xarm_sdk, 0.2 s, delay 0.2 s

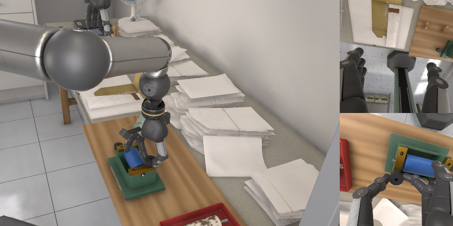R 512 -349 113, -1 0 -100, -24 97 0, 23, tips 0 -21 145, 23 78 145, 0 19 146, -23 79 145. L 543 133 320, 0 0 -100, 0 -100 0, 126, tips 0 76 145, 23 -74 147, 0 -74 147, -23 -74 147. Base. Camera 175 -1005 726, 43 73 -53, 88 -48 6
right.set_servo_cartesian([512.4, -348.9, 112.9, 179.9, -0.8, -166.2])
right.set_gripper_position(153)
right.move_thumb(0.0, -21.1, 144.7)
right.move_index(23.0, 78.0, 145.2)
right.move_middle(0.0, 19.3, 146.1)
right.move_ring(-23.0, 79.2, 144.8)
left.set_servo_cartesian([543.3, 132.6, 320.3, -179.9, 0.1, 0.0])
left.set_gripper_position(850)
left.move_thumb(0.0, 75.7, 144.9)
left.move_index(23.0, -74.0, 146.6)
left.move_middle(0.0, -74.0, 146.6)
left.move_ring(-23.0, -74.0, 146.6)
base.move(0.0, 0.0, 0.0)

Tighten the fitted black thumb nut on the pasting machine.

right.set_servo_cartesian([513.4, -348.1, 113.1, 180.5, -0.2, -218.6])
right.set_gripper_position(52)
right.move_thumb(0.0, -11.3, 141.6)
right.move_index(23.0, 77.4, 145.5)
right.move_middle(0.0, 3.7, 141.0)
right.move_ring(-23.0, 78.7, 145.0)
left.set_servo_cartesian([543.6, 132.7, 320.4, -179.9, 0.1, 0.0])
base.move(-0.1, 0.1, 0.0)
